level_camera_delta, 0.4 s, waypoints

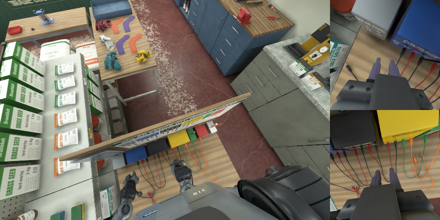R 76 842 -65, -6 98 17, 94 0 33, 26. L -247 950 -155, -20 93 30, 82 0 57, 26. Base. Camera 1060, 0 93 36, 100 0 0

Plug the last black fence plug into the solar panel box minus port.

R500500500 L446513397500446500500
